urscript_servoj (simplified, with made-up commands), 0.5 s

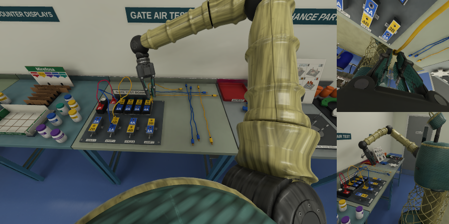R joints 130 39 40 102 -38 -86 46, 636 -236 233, -52 9 -85, -17 -99 0, 15. Torso joints 681. Base. Head -30 46. Camera 120 -41 670, 60 -35 -72, -50 -87 0
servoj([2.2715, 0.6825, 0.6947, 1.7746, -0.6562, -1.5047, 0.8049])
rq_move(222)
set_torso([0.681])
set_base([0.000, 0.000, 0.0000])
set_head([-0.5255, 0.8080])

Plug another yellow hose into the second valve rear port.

servoj([2.2073, 0.5939, 0.7317, 1.6491, -0.8932, -1.3190, 0.6528])
rq_move(255)
set_torso([0.682])
set_head([-0.5225, 0.8071])
